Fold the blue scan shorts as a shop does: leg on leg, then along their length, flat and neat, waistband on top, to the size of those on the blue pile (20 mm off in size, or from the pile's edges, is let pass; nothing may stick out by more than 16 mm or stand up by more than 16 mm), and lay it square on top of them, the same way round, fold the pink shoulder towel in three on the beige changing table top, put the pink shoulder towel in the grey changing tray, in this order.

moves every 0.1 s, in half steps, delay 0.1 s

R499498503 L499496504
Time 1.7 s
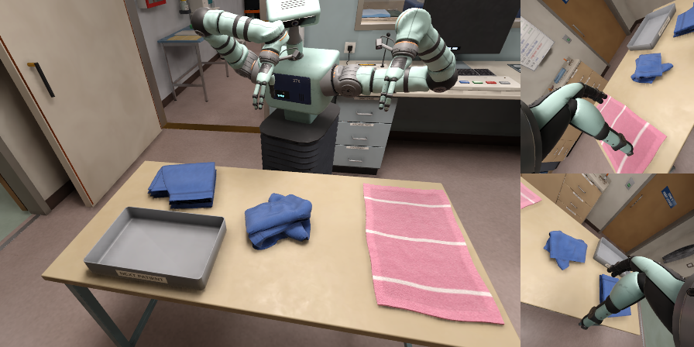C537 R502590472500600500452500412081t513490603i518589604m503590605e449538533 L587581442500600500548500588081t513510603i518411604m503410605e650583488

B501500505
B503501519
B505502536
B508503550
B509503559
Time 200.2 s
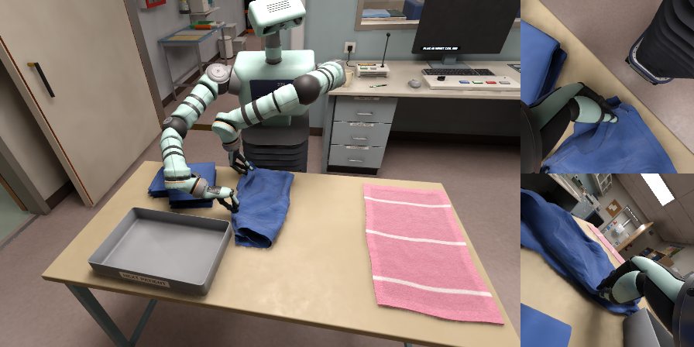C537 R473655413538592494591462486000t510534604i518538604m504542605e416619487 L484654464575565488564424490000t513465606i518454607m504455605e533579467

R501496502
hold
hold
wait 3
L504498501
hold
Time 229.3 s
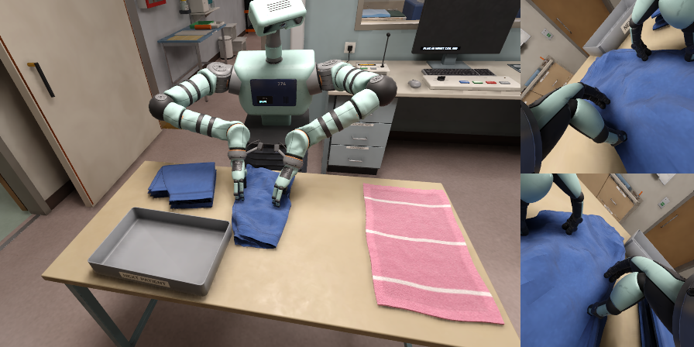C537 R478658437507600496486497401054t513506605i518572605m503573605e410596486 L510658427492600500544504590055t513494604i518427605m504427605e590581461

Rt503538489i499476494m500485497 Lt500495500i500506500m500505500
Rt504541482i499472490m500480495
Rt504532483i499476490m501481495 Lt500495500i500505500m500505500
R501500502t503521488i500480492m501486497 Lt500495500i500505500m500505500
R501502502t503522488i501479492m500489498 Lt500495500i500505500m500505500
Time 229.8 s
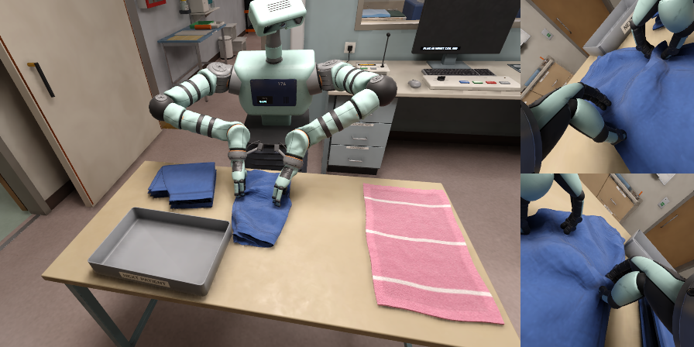C537 R478658437506600496486497401003t514537599i516551602m503555602e410597486 L510658427493600500544503590048t513493604i518432605m504431605e590581461

R499504503t504523487i502478491m500489498 Lt500495500i500505500m500505500
R499504503t504525484i501476489m500488496 L498502501t499495500i500505500m500505500
R501506502t504527483i500475488m501487496 Lt499495500i500505500m500505500
R501506502i499475487m500487495 Lt500495500i500505500m500505500
Rt503529482i499475487m500486495 Lt500495500i500505500m500505500
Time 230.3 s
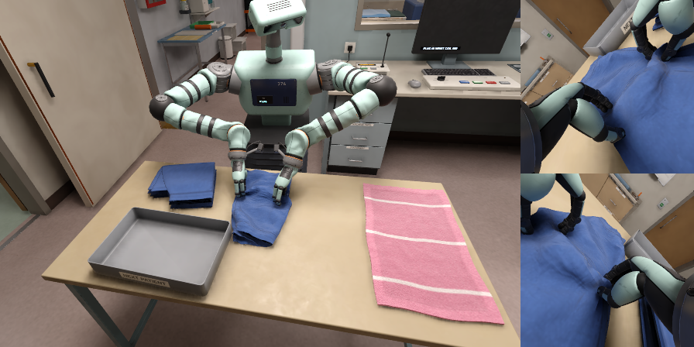C537 R478658437506600495486496401002t515536601i518550604m504551603e410597486 L510658427492600500544504590039t513489604i518440605m504437605e589581461

Rt503529481i499474486 Lt500495500i500505500m500506500
R499504503t504530481 Lt500495500i500505500m500506500
Ri499473486m501486494 Lt500494500i500505500m500506500
L501502502i500505500m500506500
R499504503t504531480m501486494 Lt500494500i500506500m500506499
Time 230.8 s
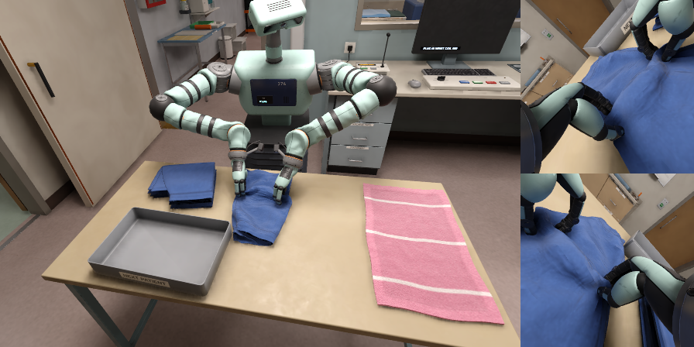C537 R478658437506600495486496401001t515536601i517549605m503550604e410597486 L510658427492600500544504590029t513486605i518446606m504443606e589581461

Ri498473485m501486494 L503500501t500494500i500506500m500507499
R499504503 Lt500493500i500506500m500507500
R499502503t504532479i498472485 L500502500t500493500i500507500m500506500
Rm502486493 Lt499492500i500508499m500506500
R499504503t504533478i498472484m503486493 Lt499492499i500509498m500507499
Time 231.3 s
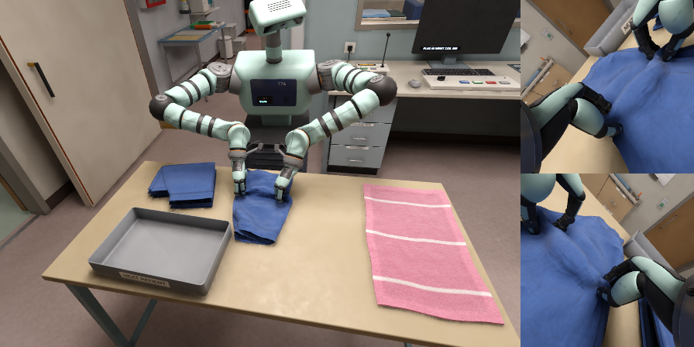C537 R478658437506600495486496401001t515535602i518549605m501548604e410597486 L510657427492600499544504590017t513481605i518453606m504450606e590581461

Rt504534478m504486493 Lt499491499m500507499
L501502502t500496499m500507499
Li499503499m500506499
Ri498472484m502485493 Lt500487497i498508497m500503498
Lt502470489i497518491m500508495
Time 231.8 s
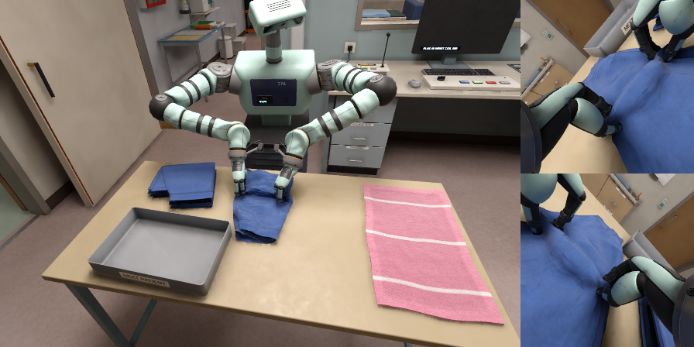C537 R478658437506600495486496401001t515534602i518548605m502548604e410597486 L510657427492600499544504590010t513480605i518458606m504456606e590581461

Rt504535477i498471483 Lt505457478i496527483m500513491
Lt506455474i496530481m501513492
hold
Li495530480
L503504501t506455473m501513492
